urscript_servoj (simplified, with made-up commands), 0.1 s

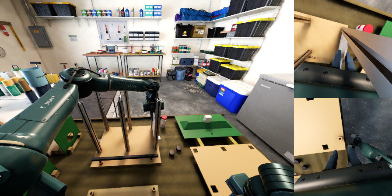R joints 97 60 -117 140 -105 74 144, 284 -206 109, 1 0 -100, -89 -46 -1, 34. L joints 102 27 -113 78 -73 70 68, 552 136 166, 3 -9 -99, 38 -92 10, 14. Torso joints 490. Base. Head 19 31. Camera 114 30 571, 81 28 -51, 33 -94 0
right: servoj([1.6899, 1.0420, -2.0425, 2.4443, -1.8258, 1.2867, 2.5149])
right: rq_move(176)
left: servoj([1.7798, 0.4714, -1.9809, 1.3535, -1.2707, 1.2186, 1.1930])
left: rq_move(223)
set_torso([0.490])
set_base([0.000, 0.000, 0.0000])
set_head([0.3368, 0.5344])

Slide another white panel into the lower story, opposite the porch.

left: servoj([1.7961, 0.4712, -1.9846, 1.3557, -1.2581, 1.2255, 1.1912])
